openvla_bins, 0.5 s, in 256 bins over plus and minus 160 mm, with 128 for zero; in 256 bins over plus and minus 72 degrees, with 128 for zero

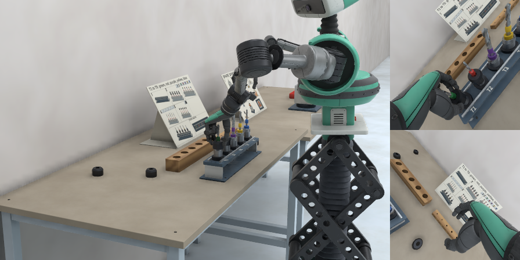R 226 -196 2490, 0 97 23, -99 -2 11, 58, tips 15 10 124, 24 83 125, 6 83 125, -10 40 66, -22 40 59. L 88 44 2063, 1 97 23, 74 15 -65, 34, tips 16 -22 124, 23 -71 125, 5 -72 125, -10 -41 59, -21 -40 54. Base. Camera 1473, 0 -97 -24

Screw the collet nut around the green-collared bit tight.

128 128 128 128 128 128 155 128 128 128 128 128 128 128 128 128 128 128 128 128 128 128 129 127 128 129 174 139 52 128 128 128 128 128 128 129 129 128 128 127 127 128 127 127 128 128 128
